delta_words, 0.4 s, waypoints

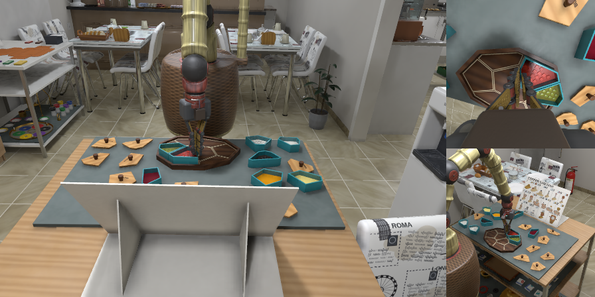R -78 536 960, 0 100 0, -90 0 -44, 3. Base. Camera 599, 1 48 87, 100 -3 0

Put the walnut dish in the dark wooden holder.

R down 1 tipaway 0 open 12 B500500500
